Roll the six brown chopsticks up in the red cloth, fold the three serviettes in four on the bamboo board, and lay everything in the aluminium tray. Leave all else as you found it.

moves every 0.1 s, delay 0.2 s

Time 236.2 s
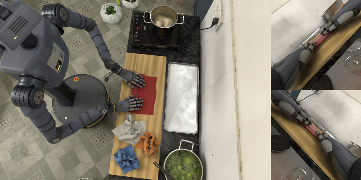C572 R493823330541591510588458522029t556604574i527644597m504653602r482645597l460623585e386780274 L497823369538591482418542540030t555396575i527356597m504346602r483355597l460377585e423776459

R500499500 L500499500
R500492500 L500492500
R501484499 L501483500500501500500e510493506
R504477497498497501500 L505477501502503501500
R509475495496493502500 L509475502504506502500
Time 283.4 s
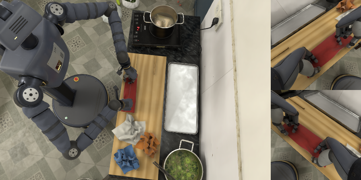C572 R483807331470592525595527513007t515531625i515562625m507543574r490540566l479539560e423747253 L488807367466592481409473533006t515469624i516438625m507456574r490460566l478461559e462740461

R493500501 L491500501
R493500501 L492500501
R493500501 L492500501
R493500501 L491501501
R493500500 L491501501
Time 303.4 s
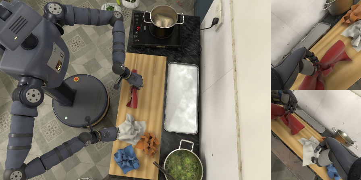C572 R470789282515598516597483515007t515531625i515562625m507543574r490540566l479539560e377716230 L503789351500600500404500529002t516460623i521444625m504443625r487447622l472445609e472734439

L502497501499502500500
L501497501499502500500
hold
hold
L500500500
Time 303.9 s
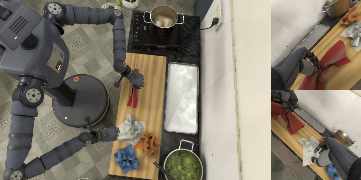C572 R470789282515598516597483515007t515531625i515562625m507543574r490540566l479539560e377716230 L504787352500600499406500534002t516460623i521444625m504443625r487447622l472445609e472733441

hold
hold
hold
hold
hold
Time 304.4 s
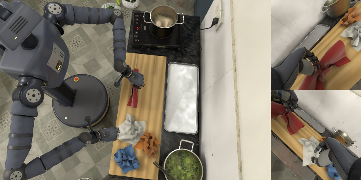C572 R470789282515598516597483515007t515531625i515562625m507543574r490540566l479539560e377716230 L504786352500600499406500534002t516460623i521444625m504443625r487447622l472445609e472733442

hold
hold
hold
hold
hold
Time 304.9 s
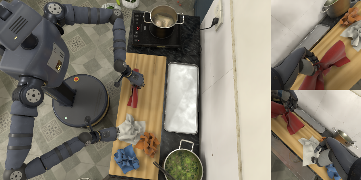C572 R470789282515598516597483515007t515531625i515562625m507543574r490540566l479539560e377716230 L504786352500600499406500534002t516460623i521444625m504443625r487447622l472445609e472733442

hold
hold
hold
hold
hold
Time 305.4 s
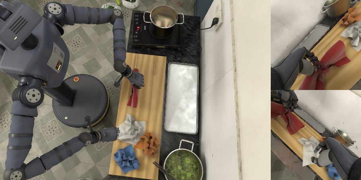C572 R470789282515598516597483515007t515531625i515562625m507543574r490540566l479539560e377716230 L504786352500600499406500534002t516460623i521444625m504443625r487447622l472445609e472733442

hold
hold
hold
hold
hold
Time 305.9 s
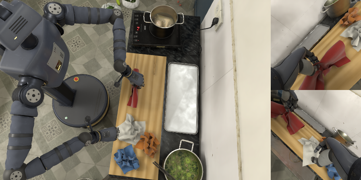C572 R470789282515598516597483515007t515531625i515562625m507543574r490540566l479539560e377716230 L504786352500600499406500534002t516460623i521444625m504443625r487447622l472445609e472733442

hold
hold
hold
hold
hold
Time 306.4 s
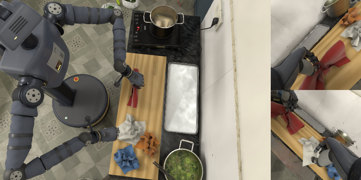C572 R470789282515598516597483515007t515531625i515562625m507543574r490540566l479539560e377716230 L504786352500600499406500534002t516460623i521444625m504443625r487447622l472445609e472733442

hold
hold
hold
hold
hold
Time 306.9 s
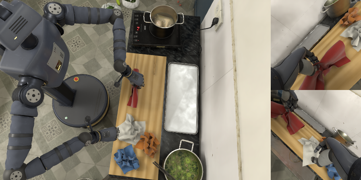C572 R470789282515598516597483515007t515531625i515562625m507543574r490540566l479539560e377716230 L504786352500600499406500534002t516460623i521444625m504443625r487447622l472445609e472733442

hold
L501498501500502500500
L502497503500505500500
L503496506500508500500
L503495508500510500500
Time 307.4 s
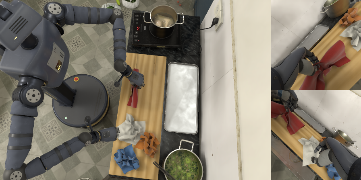C572 R470789282515598516597483515007t515531625i515562625m507543574r490540566l479539560e377716230 L504786352500600499407500536002t516460623i521444625m504443625r487447622l472445609e472733442

L504494508500511500500e499489513
L505494508500511500500
L505494508500511500500
L504495507500511500500
L505494507500511500500
